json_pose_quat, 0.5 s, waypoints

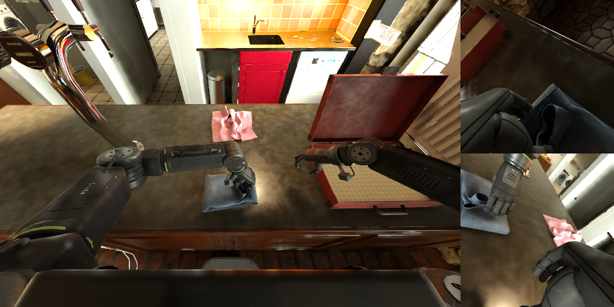R 446 -288 133, 0 0 -100, 64 77 0, 40, tips 12 13 104, 17 66 105, 3 66 105, -11 66 102, -23 68 92. L 411 -48 55, 1 28 -96, 3 96 28, 29, tips 13 -20 104, 18 -62 105, 4 -62 105, -11 -60 102, -23 -64 92. Base. Head 0 52. Camera 129 -2 635, 61 0 -79, 0 -100 0
{"right": {"position": [0.446, -0.288, 0.133], "rotation": [0.000, -0.338, -0.941, -0.002], "gripper": 0.040, "thumb": [0.012, 0.013, 0.104], "index": [0.017, 0.066, 0.105], "middle": [0.003, 0.066, 0.105], "ring": [-0.011, 0.066, 0.102], "little": [-0.023, 0.068, 0.092]}, "left": {"position": [0.411, -0.048, 0.055], "rotation": [0.002, 0.014, 0.990, 0.140], "gripper": 0.029, "thumb": [0.013, -0.020, 0.104], "index": [0.018, -0.062, 0.105], "middle": [0.004, -0.062, 0.105], "ring": [-0.011, -0.060, 0.102], "little": [-0.023, -0.064, 0.092]}, "base": [0.000, 0.000, 0.000], "head": [0.001, 0.906]}

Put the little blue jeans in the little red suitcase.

{"right": {"index": [0.018, 0.067, 0.105], "ring": [-0.011, 0.067, 0.102], "little": [-0.023, 0.067, 0.092]}, "left": {"position": [0.411, -0.054, 0.055], "rotation": [-0.002, 0.015, 0.998, 0.062], "gripper": 0.032, "index": [0.018, -0.061, 0.105], "middle": [0.003, -0.064, 0.105], "ring": [-0.011, -0.059, 0.102], "little": [-0.023, -0.061, 0.092]}, "base": [0.000, -0.001, 0.000]}
